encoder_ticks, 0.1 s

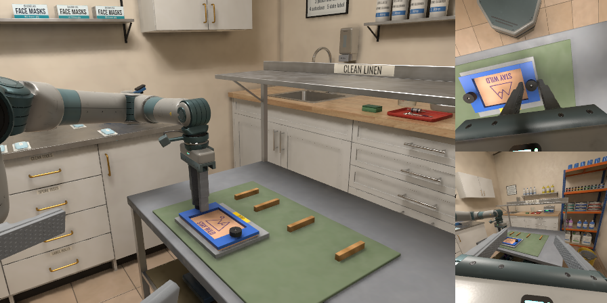R joints -5 41 42 142 -71 65 -8, 419 -284 310, 58 81 -7, 79 -58 -21, 128. L joints 65 64 -68 123 -99 95 -98, 485 349 54, 0 0 -100, -42 91 0, 41. Torso joints 693. Base. Camera 514 -543 479, 6 95 -30, 100 -7 -4
1996,2515,2521,3662,1245,2791,1961,128,2790,2777,1271,3447,916,3128,928,41,693,0,0,2048

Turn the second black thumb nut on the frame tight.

1997,2516,2521,3662,1245,2791,1962,128,2780,2776,1283,3447,914,3134,1365,41,693,0,0,2048
